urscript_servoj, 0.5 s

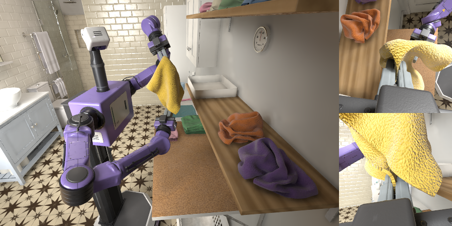R joints 80 63 87 125 50 -44 -135, 411 -18 1250, 4 93 36, 98 -10 15, 7. L joints 115 28 131 98 55 128 130, 393 32 1467, 44 -47 -76, -90 -18 -40, 8. Torso joints 838. Base. Camera 573 -786 1647, -18 86 -47, 98 19 -3
servoj([1.3890, 1.1046, 1.5182, 2.1805, 0.8789, -0.7663, -2.3481]) # right
rq_move(236) # right
servoj([2.0073, 0.4890, 2.2912, 1.7186, 0.9658, 2.2340, 2.2687]) # left
rq_move(234) # left
set_torso([0.838])
set_base([0.000, 0.000, 0.0000])

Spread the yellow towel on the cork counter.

servoj([1.8843, 1.2771, 1.3109, 2.1102, 0.3646, -0.8798, -1.4369]) # right
rq_move(244) # right
servoj([1.9101, 0.5493, 2.3285, 1.8127, 1.0693, 2.0918, 2.3836]) # left
rq_move(241) # left
set_base([0.000, 0.000, -0.0002])
